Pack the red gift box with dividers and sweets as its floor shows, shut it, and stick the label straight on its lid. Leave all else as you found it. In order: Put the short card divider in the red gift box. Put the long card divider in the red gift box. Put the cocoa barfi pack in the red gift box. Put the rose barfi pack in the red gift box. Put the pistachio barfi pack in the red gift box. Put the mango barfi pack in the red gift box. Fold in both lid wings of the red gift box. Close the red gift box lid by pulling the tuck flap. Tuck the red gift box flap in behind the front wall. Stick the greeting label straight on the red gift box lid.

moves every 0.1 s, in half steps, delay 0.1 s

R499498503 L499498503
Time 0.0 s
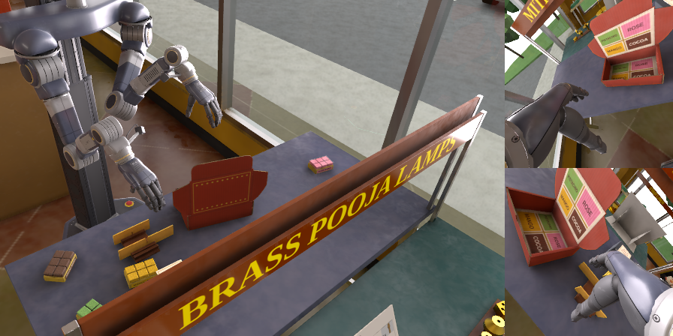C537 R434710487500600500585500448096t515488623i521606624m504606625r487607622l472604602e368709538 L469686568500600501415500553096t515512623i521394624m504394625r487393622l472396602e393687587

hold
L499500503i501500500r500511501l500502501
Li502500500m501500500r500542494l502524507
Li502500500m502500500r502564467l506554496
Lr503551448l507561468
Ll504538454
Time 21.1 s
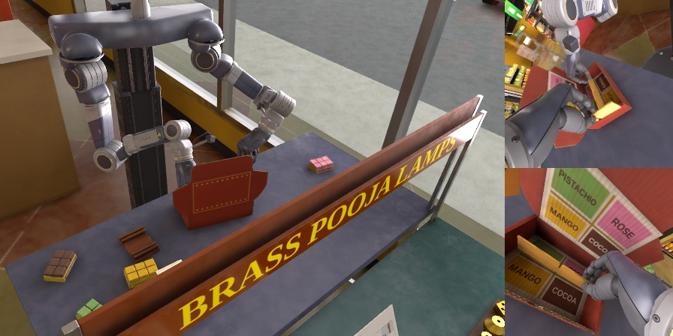C537 R470725502503600501538500407000t515541624i524555625m506554625r490543556l478541551e392713542 L514703524506599485592500539000t515461624i525448625m506446625r490457556l478458551e532683608

R498500501
hold
hold
hold
R496506500497498499500 L480502489501500502500
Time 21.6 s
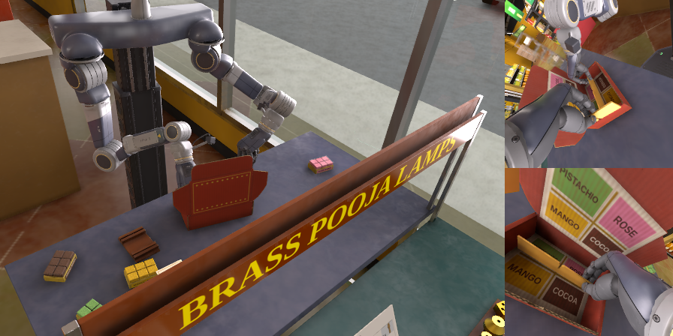C537 R470726502503600501538500407000t515541624i524555625m506554625r490543556l478541551e391713542 L514703524506599485592500539000t515461624i525448625m506446625r490457556l478458551e532683608

R497512499495496498500 L459506476499500503500
R497516497494496496500 L439510466500500504500
R497516497494498496500 L425510459500498504500
R497516499 L419512455500498504500e492508458
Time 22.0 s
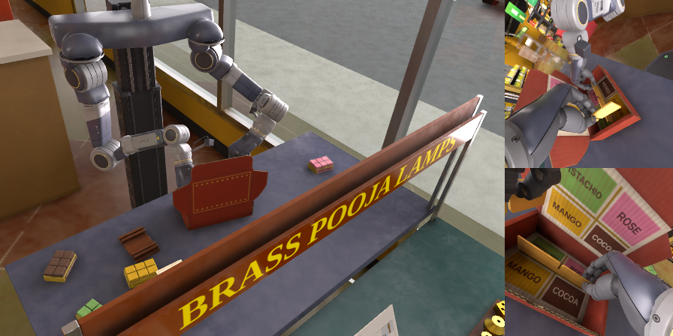C537 R470729502505600498540496408000t515541624i524555625m506554625r490543556l478541551e389713544 L504705518504599486592502539000t515461624i525448625m506446625r490457556l478458551e531685603

R498512501 L422514456498500505500t503486495i497508497e490506456
R498506501t502513495i498492497m500493497 L430526461498500505500e484512463
L443538470
R496502502 L469544483499500503500
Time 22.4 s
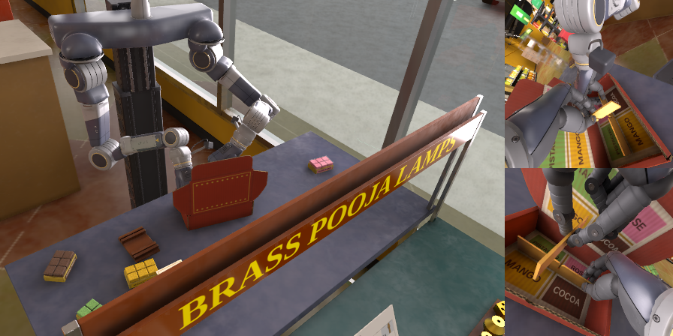C537 R470731501505600497540495409000t515541624i524554625m506554625r490543556l478541551e387713545 L488710509500599485592506539000t515460624i524448625m506446625r490457556l478458551e528687594

R498502501500498500500 L489540496
R498502501 L498524501
hold
hold
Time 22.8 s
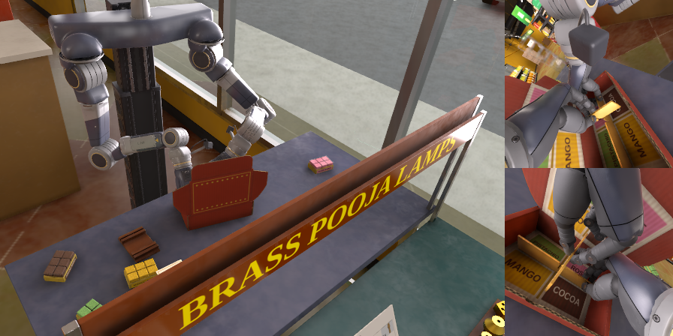C537 R470731501505600497541495409000t516541624i524554625m507554625r490543556l478541551e387713545 L485717507499599485592507539000t515460624i524448625m506446625r490457556l478458551e525691593

hold
hold
hold
L498498501
L497498499
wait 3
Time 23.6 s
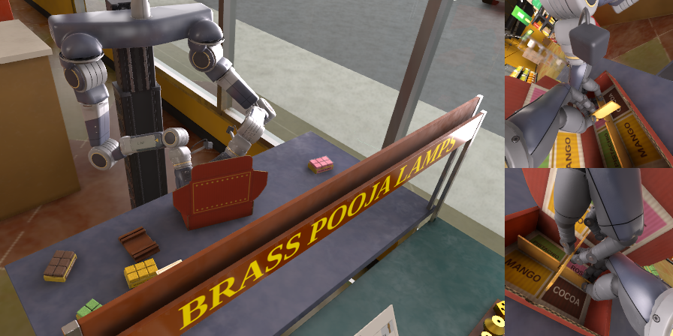C537 R470731501505600497541495409000t516541624i524554625m507554625r490543556l478541551e387713545 L485717507499599485592507539000t515460624i524448625m506446625r490457556l478458551e525691593

L500506504500496500500
L500512509501496497500
L499516507
L499518503500498500500
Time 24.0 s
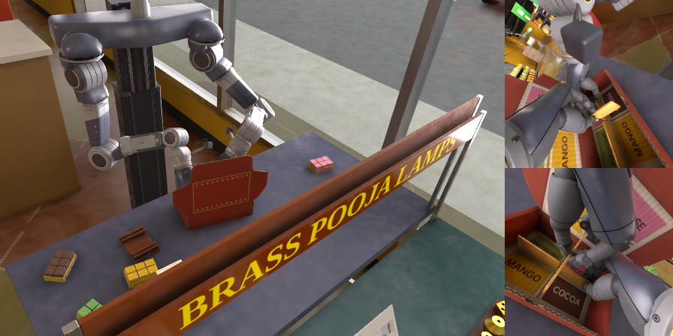C537 R470731501505600497541495409000t516541624i524554625m507554625r490543556l478541551e387713545 L486719508500599485591506541000t515460624i524448625m506446625r490457556l478458551e524691595

L498518501
L498516501
L498516501
L498516501
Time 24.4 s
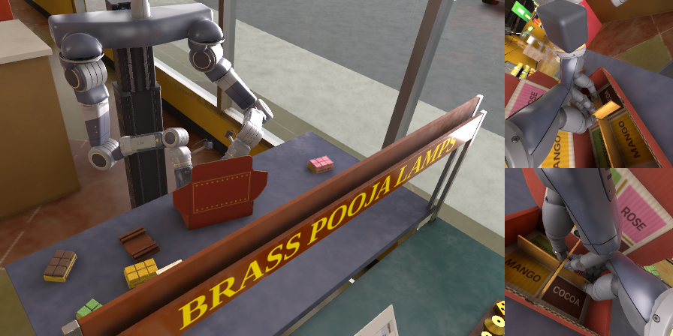C537 R470731501505600497541495409000t516541624i524554625m507554625r490543556l478541551e387713545 L486723508500599485591506542000t515460624i524448625m506446625r490457556l478458551e522693596

L498516501
L498516501
L498510501
hold
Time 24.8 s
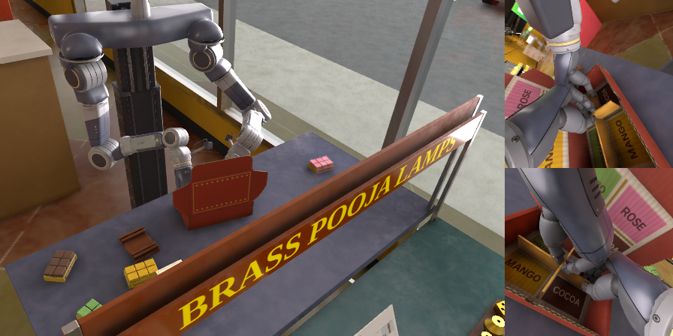C537 R470731501505600497541495409000t516541624i524554625m507554625r490543556l478541551e387713545 L486726508500599485591506542000t515460624i524448625m506447625r490457556l478458551e521695597

hold
L498502501t502490496i498507497m500504498
L498500501t501497499i499502499m500501499
Lt500501500i500499500m500499500
Lt500502500i500498500m500498500
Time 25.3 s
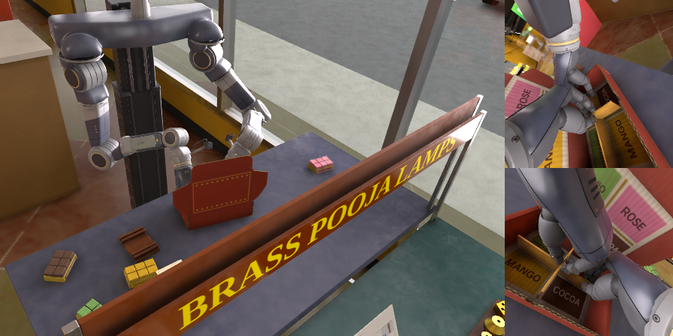C537 R470731501505600497541495409000t516541624i524554625m507554625r490543556l478541551e387713545 L486726508500599485591506542000t515461624i524448625m506446625r490457556l478458551e521695597

Lt500504500i500497500m500497500
L498496501t500505500i500496500m500496500
L498482501t500507500i500493500m500495500r500502503l501502502e513488494
L498468501t500505500r500502506l500501503
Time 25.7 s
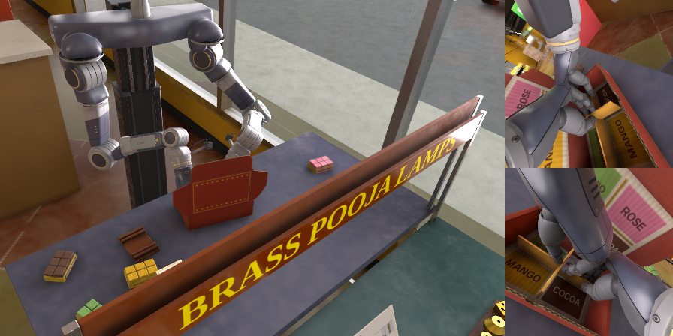C537 R470731501505600497541495409000t516541624i524554625m507554625r490543556l478541551e387713545 L486726508500599486591506542005t515464624i524444625m506443625r490457556l478458551e521695597

L503474501505502496500t500502500r500501504l501502506
L506486499510504493500r500500503l500501503
L511496500511506491500r500500502l501502503
L511500500509506492500l501501503
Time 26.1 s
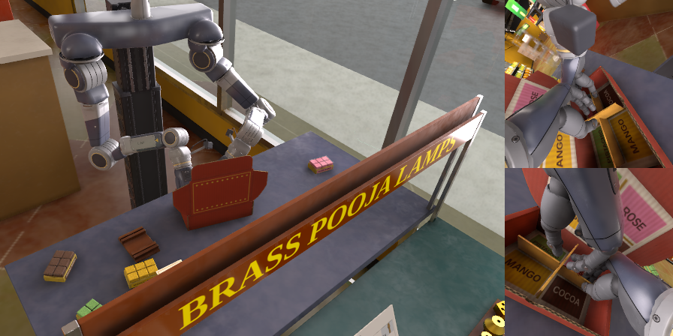C537 R470731501505600497541495409000t516541624i524554625m507554625r490543556l478541551e387714545 L487721508503599489591502541014t515468624i524439625m506439625r490459561l478460556e525690593

L507504501507504495500r500500502
L505510502505502496500r500500502l500500502
L501514502r500500502
L498516501502500499500r500500502
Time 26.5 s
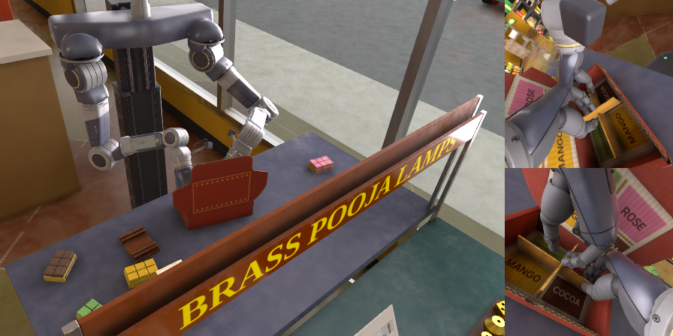C537 R470731501505600497541495409000t516541624i524554625m507554625r490543556l478541551e387714545 L489722509507600495593495538014t515468624i524439625m506439625r490459564l479461559e527688590

L498518501
Rt501510497i498494498m499495498 L500518500r500501501
Rt500503499i499498499m500498499
Rt500499500i500501500m500501500 L498504501
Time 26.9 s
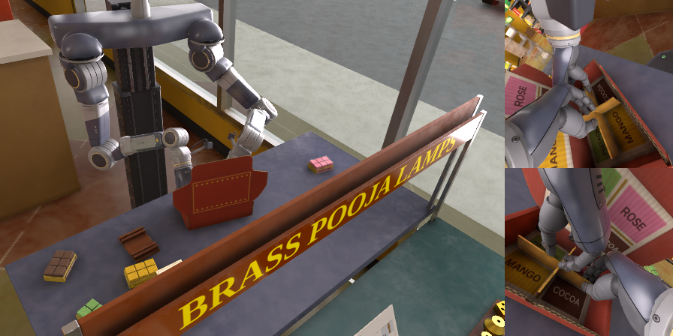C537 R470731501505600497541495409000t516541624i524554625m506554625r490543556l478541551e387714545 L489726509507600496593495537014t515468624i524439625m506439625r490459566l479461559e526689590

Rt500498500i501502500m500502500
Rt500497500i501503500m500503500
Rt500496500i500504500m500504500
Rt500492500i500507500m500507500r500498504l500500503
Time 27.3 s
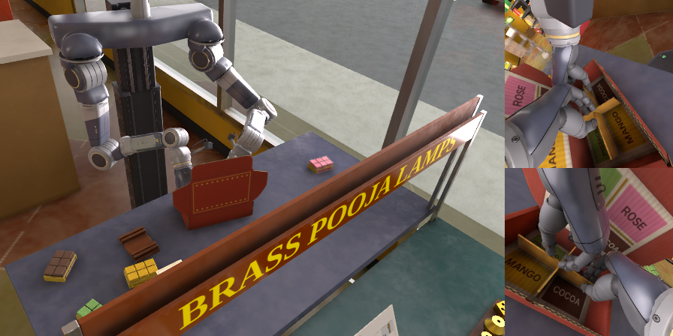C537 R470731501505600497541495409003t516538624i524557625m506556625r490543556l478541551e387714545 L489726509507600495593495537014t515468624i524439625m506439625r490460566l479461559e526689591

Ri499505500r500499504l500499503
Rr500498507l501498506
Rl500499504 Li500498501
Rr500500504l500500503 Lt500499501
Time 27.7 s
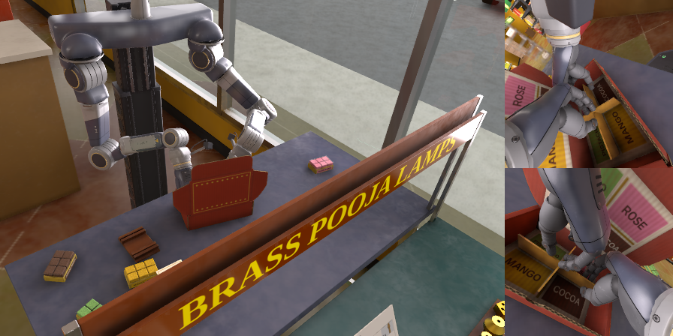C537 R470731501505600497541495409016t515531624i524563625m506563625r490541560l478540554e387714545 L489726509507600496593495537014t515468624i524439625m506439625r490460566l479461559e526689591

Rr500500502l500500502
Rr500500502
hold
Rr500500502l501500501 Lt500501499
hold
Li500498500
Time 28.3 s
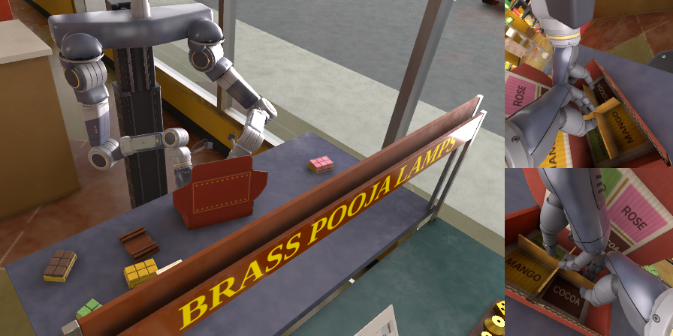C537 R470731501505600497541495409017t516531624i523563625m506563625r490541565l478540559e387714545 L489726509507600496593495537013t515467625i524439626m506439625r490460566l479461559e526689590

Rl500499501
hold
R498494501 L498498501
R498474501 L498476501i500497501
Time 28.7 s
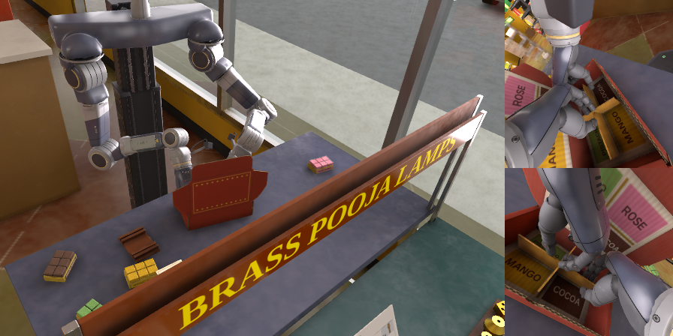C537 R470731501505600497541495409017t516531624i523563625m506563625r490541566l478539560e387714545 L489726509507600496593495537014t515468624i523439625m506439625r490460566l479461559e526689591

R498450501t499495500i500505500m500505500 L502450504t500505501i500492501m500494501
R491430500500502500500t499487500i500513500m500513500 L524442520497500499500t500513501i500487500m500486501
R479424496499504503500t500479500i500521500m500520500 L552450538495498498500t500521500i500481499m500479500e520484541
R448448486499508507500t500478500i500521500m500521500 L573470551492498497500t500523500i500480500m500478500e515494563
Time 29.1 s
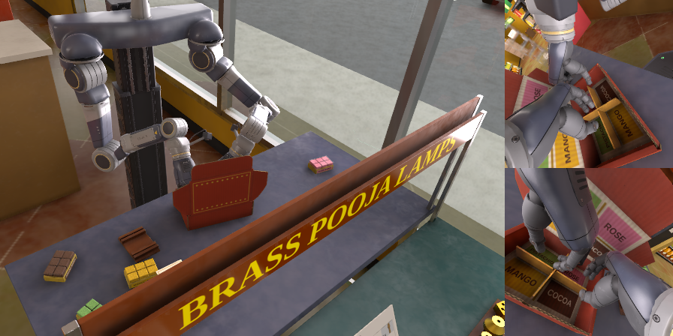C537 R469719501505600497540495408034t515523625i523571625m506571625r490541566l478539560e391713542 L493717511508600494592495538032t515476625i524428626m506430626r490460566l479461559e528687591

R418480473499512512500t500485500 L585492559492498497500i500486500e502504575
R403498464499514513500 L588502562492498497500e494508577
R401504458500514515500 L586502561492498497500e492506571
R406506454499514513500 L586502561492498497500e491502563
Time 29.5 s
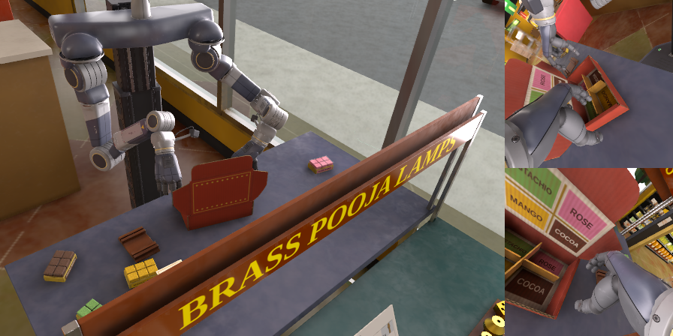C537 R451715494496600496532497405069t515504625i524589625m507589625r490541566l478539560e388713543 L512715524510599487592496540069t515495625i524411626m506411626r490460566l479461559e529687607

R408504451499514513500 L590504561492498497500e490500557
R411504445499514513500 L590504561492496497500e489496551
R413504442499514513500 L588502562492496497500e491494545
R417504436499514513500 L587500560492498497500e495490537
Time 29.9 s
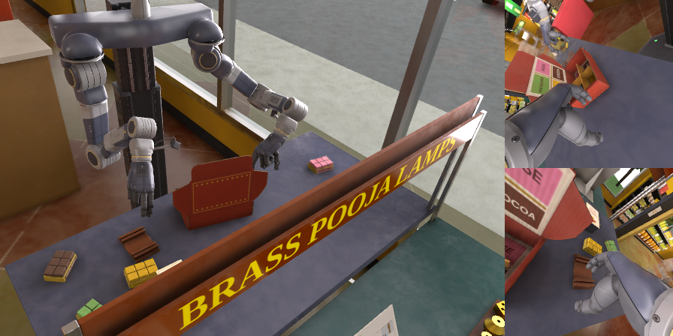C537 R431716482486599497522500402070t515504625i524589625m507589625r490541566l478539560e384714546 L532715537512597481591497542070t515496625i524411626m506411626r490460566l479461559e526687621

R418504433497512514500 L587502560492498497500e498488531
R420504432497512512500 L587502560492498497500e500486526
R422504432499514512500 L588502562494498496500e505482522
R422504432499514512500 L588502562494498496500e510478518
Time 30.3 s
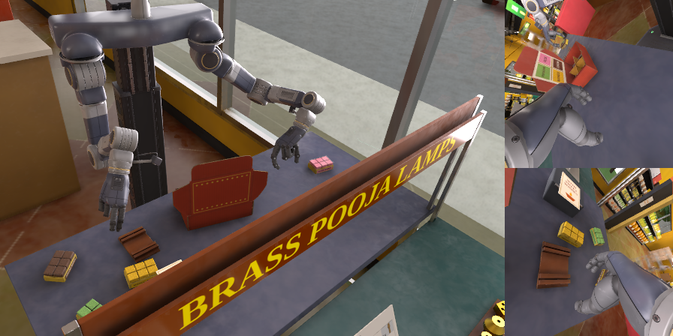C537 R413717468476597498512501401070t515504625i524589625m507589625r490541566l478539560e384714545 L552716551514596474590499544070t515496625i524411626m506411626r490460566l479461559e525685628

R421504430497512514500 L587502560491496495500e512478512
R421504430497512514500 L586502561491498495500e516474506
R421504430499514512500 L586502561492498497500e522468501
R422510432499514512500 L587506558492498497500e527466492
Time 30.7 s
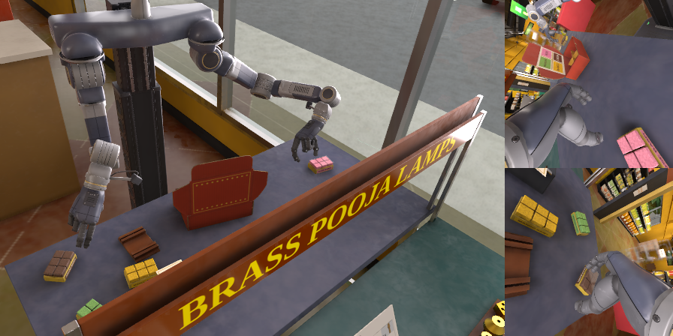C537 R396718452466594500502501400070t515504625i524589625m507589625r490541566l478539560e387712538 L572717564516594469589500545070t515496625i524411626m506411626r490460566l479461559e527680631

R428516435499512512500 L581512556492498497500e528466483
R447528453497508508500 L558526542495498498500e521474482
R469534474498504505500 L533534525498498496500e512490484
R487524490 L514524511
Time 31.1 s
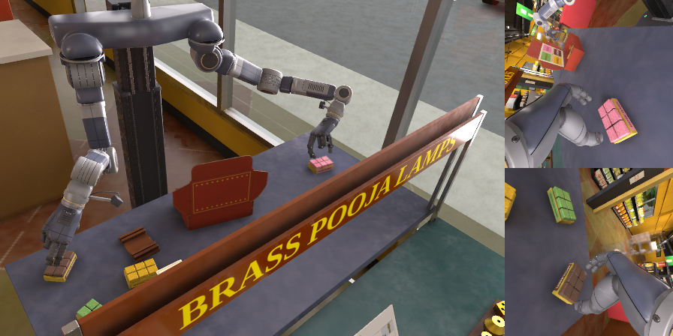C537 R382723440460592503494501400070t515504625i524589625m506589625r490541566l478539560e388711531 L588721575518591464588501547070t515496625i524411626m506411626r490460566l479461559e533673628

R495508498
hold
L496498502
hold
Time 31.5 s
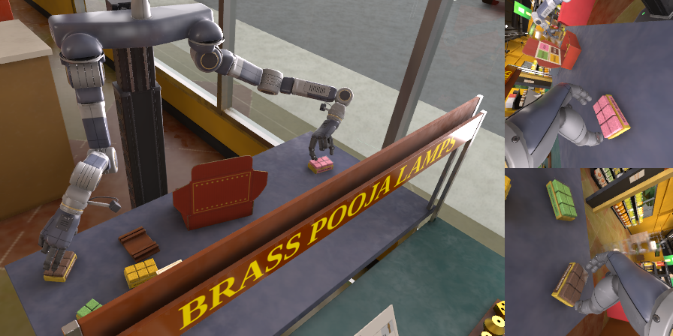C537 R381725439459591503494500400070t515504625i524589625m506589625r490541566l478539560e388711531 L589723576519591464588500547070t515496625i524411626m506411626r490460566l479461559e534673627

hold
Ri500501501m500499500
Rt500496500i498506501m499489498
Rt500490500i495511500m498466482
Rt500486499i493513498m499459463
Rt501488499i494510498m501469458
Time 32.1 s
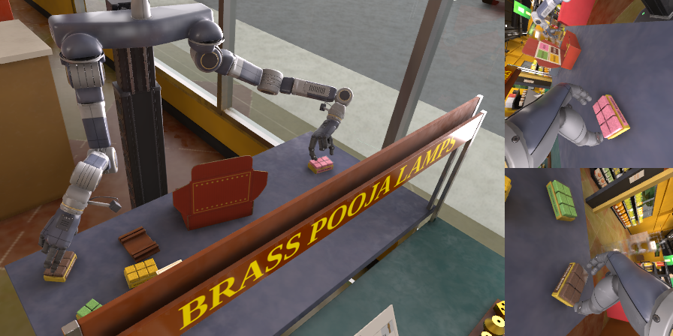C537 R381725439459591503494500400070t515500625i521595626m505574621r490541566l478539560e388711531 L589723576519591464588500547070t515496625i524411626m506411626r490460566l479461559e534673627

Rm501487471
Rt500498499
Rm500499494
Rm500500496
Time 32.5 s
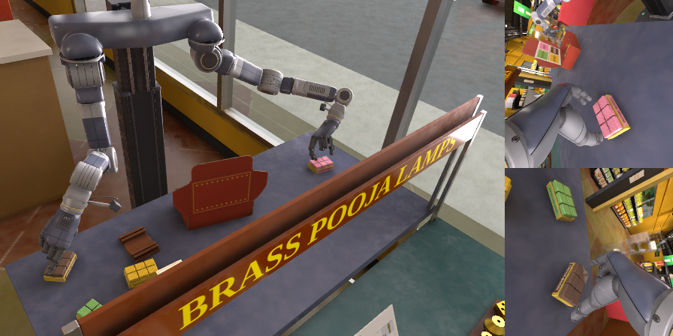C537 R381725439459591503494500400071t515488623i516606624m506543579r490541566l478539560e388711531 L589723576519591464588500547070t515496625i524411626m506411626r490460566l479461559e534673627

R497510499t500502501i500498501
R497526497
R496538500t500502501
R496540500
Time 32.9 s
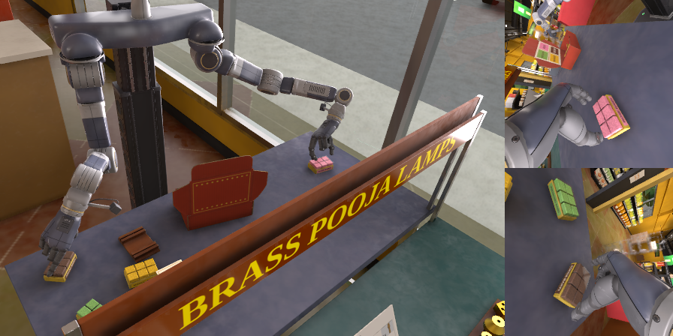C537 R381727438459591503494500400069t515490624i516604624m506543575r490541566l478539560e388711532 L589723576519591464588500547070t515496625i524411626m506411626r490460566l479461559e534673627

R497530499
R498514501
hold
hold
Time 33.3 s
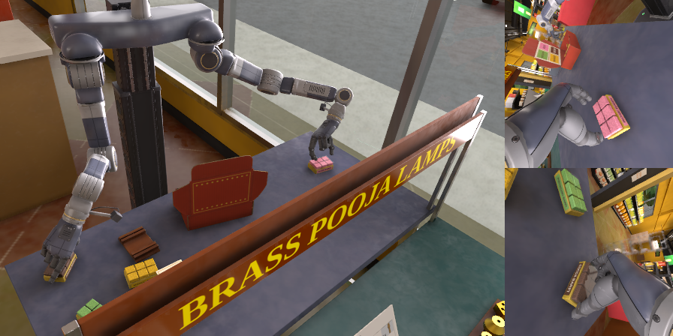C537 R381734438459591503494500400068t515491624i516604624m506543575r490541566l478539560e387712534 L589723576519591464588500547070t515496625i524411626m506411626r490460566l479461559e534673627

Rt500508501i499489501
Rt500512501i499486501
Rt500512500i500487500
Rt500509500i500489500
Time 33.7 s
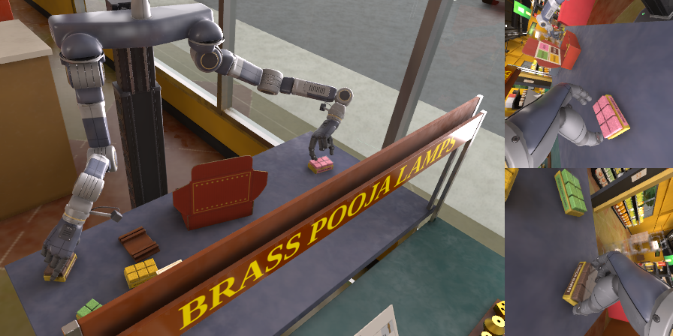C537 R381734438459591503494500400054t515499625i515593625m506543575r490541566l478539560e387712534 L589723576519591464588500547070t515496625i524411626m506411626r490460566l479461559e534673627

Rt500510500i500488500
Rt500512500i500494500
Ri500495500
Rt500501500i500497500m500500499
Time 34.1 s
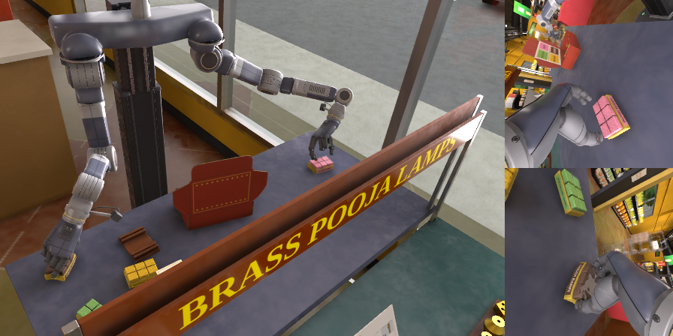C537 R381734438459591503494500400042t515507625i515586625m506543575r490541566l478539560e387712534 L589723576519591464588500547070t515496625i524411626m506411626r490460566l479461559e534673627

Rt501500500i500495500m500500498r500500498l501501498
Rm501500497r500500497
Rt500502500i501495500l501500498
Rm500500498r500500498l500500498
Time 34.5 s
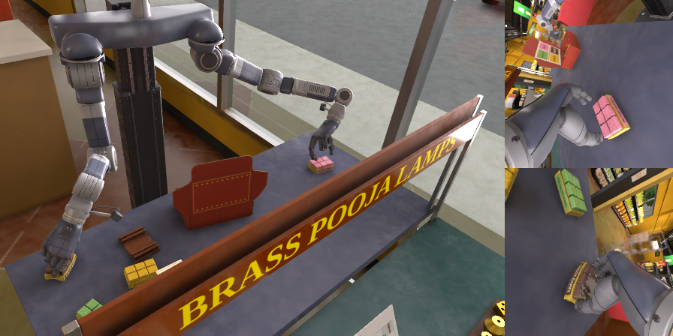C537 R381734438459591503494500400043t515506625i514585625m506543572r490541564l479540558e387712534 L589723576519591464588500547070t515496625i524411626m506411626r490460566l479461559e534673627

Rm500500498
hold
hold
R499474503
R502448505500496500500
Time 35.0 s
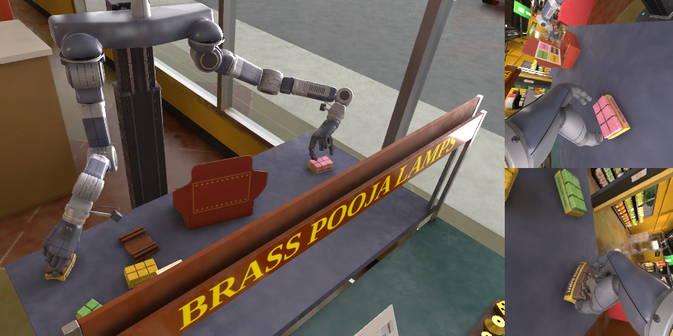C537 R381734438459591503494500400043t515505624i515584625m506543570r490540563l479539557e387712534 L589723576519591464588500547070t515496625i524411626m506411626r490460566l479461559e534673627

R521436517500486500500
R539440533500474500500
R548450545501468502500
R554460548502464504500
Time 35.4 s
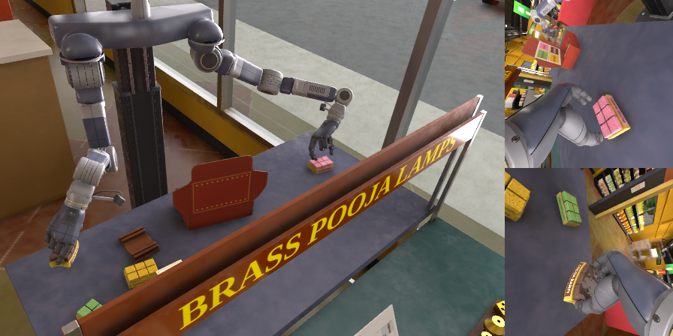C537 R386721442459591498504500400043t515505624i515584625m506543570r490540563l479539557e387712534 L589723575519591464588500547070t515496625i524411626m506411626r490460566l479461559e534673627

R555466550503464501500
R554470548503464501500
R553474547501464502500
R554478548503462501500
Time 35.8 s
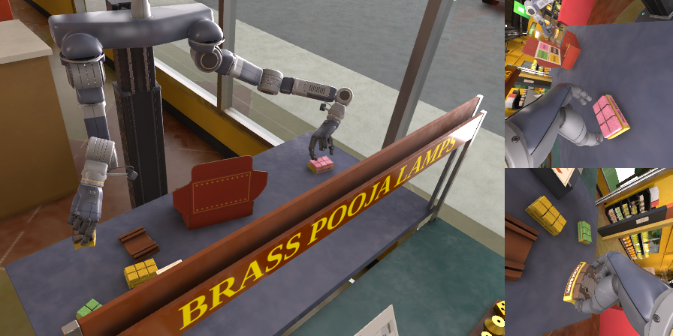C537 R398713452459590487531501405043t515505624i515584625m506543570r490540563l479539557e386713539 L589723576519591464588500547070t515496625i524411626m506411626r490460566l479461559e534673627

R554480548503462501500
R554484548503464501500
R554488548503464501500
R554492548503464501500
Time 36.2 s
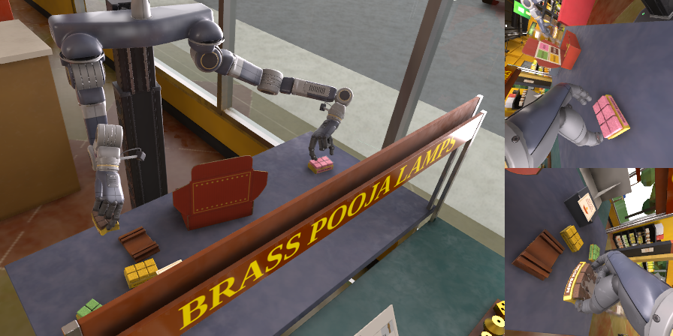C537 R411709463463590477557503418043t515505624i515584625m506543570r490540563l479539557e385713542 L589723576519591464588500547070t515496625i524411626m506411626r490460566l479461559e534673627

R552496549501464502500
R554498548501464502500
R553500547503464501500
R551502547503464501500
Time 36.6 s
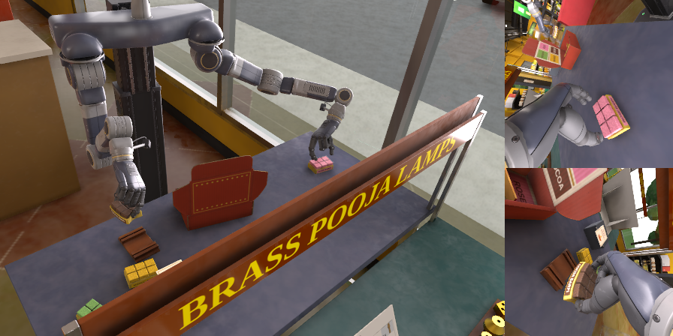C537 R424708473469590468578505437043t515505624i515584625m506543570r490540563l479539557e383714545 L589723576519591464588500547070t515496625i524411626m506411626r490460566l479461559e534673627

R552504549503462501500
R553502547503464501500
R553502547501464502500
R551502547501464502500
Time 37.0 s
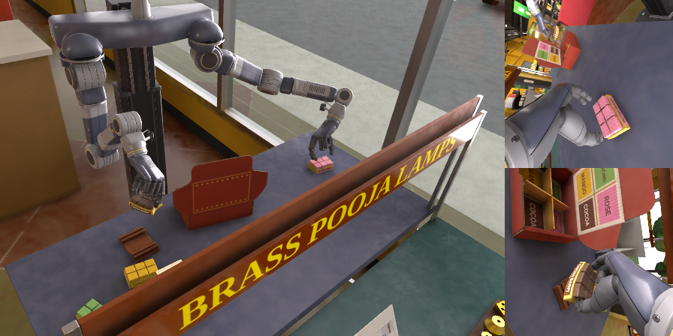C537 R436709483478590462592507462043t515505624i515584625m506543570r490540563l479539557e383714546 L589723576519591464588500547070t515496625i524411626m506411626r490460566l479461559e534673627

R551502547503462501500
R553502547503462501500
R553502547503464501500
R551502547503464501500
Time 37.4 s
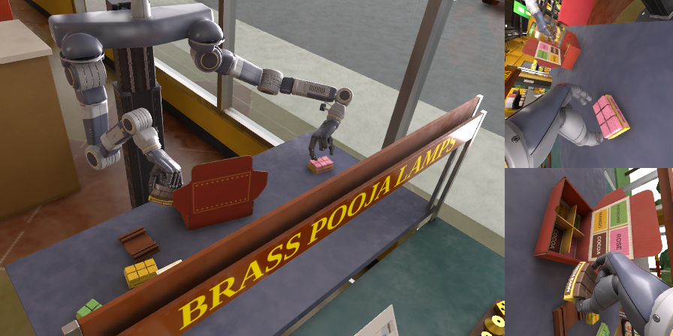C537 R449710494487590458599509489043t515505624i515584625m506543570r490540563l479539557e384714545 L589723576519591464588500547070t515496625i524411626m506411626r490460566l479461559e534673627

R551502546502464499500
R553502547502464499500
R552502545501464502500
R550506544501464502500
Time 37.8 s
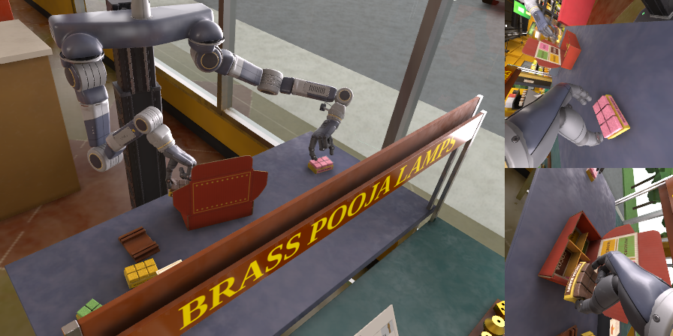C537 R462711504499590457598510517043t515505624i515584625m506543570r490540563l479539557e387713541 L589723576519591464588500547070t515496625i524411626m506411626r490460566l479461559e534673627

R537518534500474504500
R522528521499484507500
R508520509
hold
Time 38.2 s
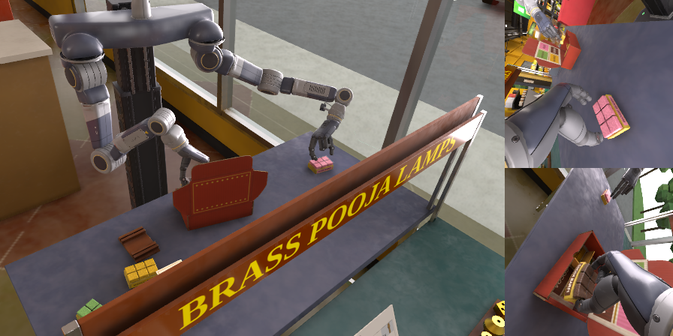C537 R471715511503590457592514536043t515505624i515584625m506543570r490540563l479539557e391712539 L589723576519591464588500547070t515496625i524411626m506411626r490460566l479461559e534673627

hold
hold
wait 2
Li500499500m500500499
Lt500504500i498495500m499512497
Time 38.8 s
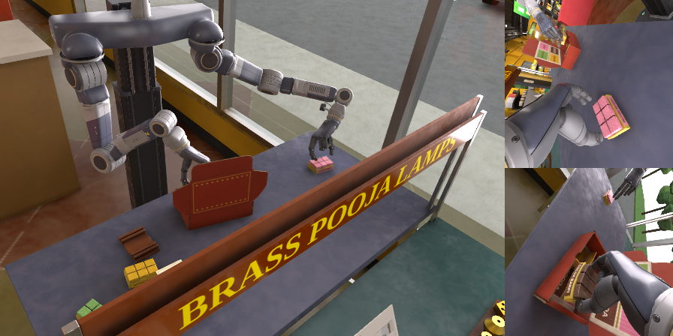C537 R471716512503590457592514537043t515505624i515584625m506543570r490540563l479539557e390712539 L589723576519591464588500547070t515496625i524411626m506411626r490460566l479461559e534673627

Lt500510500i495489500m499532482
Lt500514499i493486499m500539464
Lt501512498i494489498m501531459
Lm501514471
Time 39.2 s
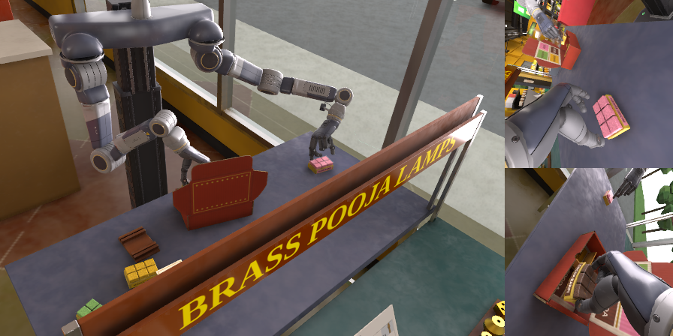C537 R471716512503590457592514537043t515505624i515584625m506543570r490540563l479539557e390712539 L589723576519591464588500547069t515505625i519399626m505443607r490460566l479461559e534673627

Lt500503499
Lm500502493
Lm500500495
R498506501501498497500 L497508503t500497501i499503501
